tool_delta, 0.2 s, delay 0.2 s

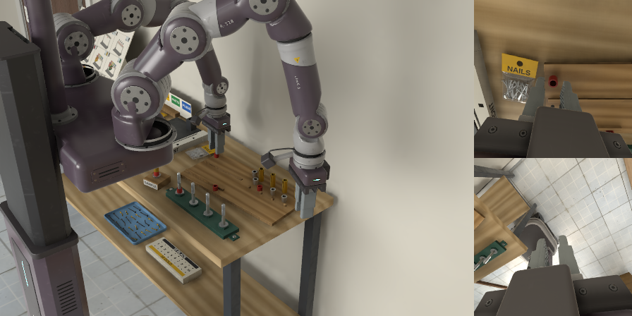R 151 770 1061, -1 100 0, 29 0 -96, 20. L -66 953 1653, 0 100 0, 59 0 -81, 27. Base. Camera 1749, 0 52 86, 100 0 0

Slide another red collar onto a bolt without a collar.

R500500500 L500500512500500500500 B500500500
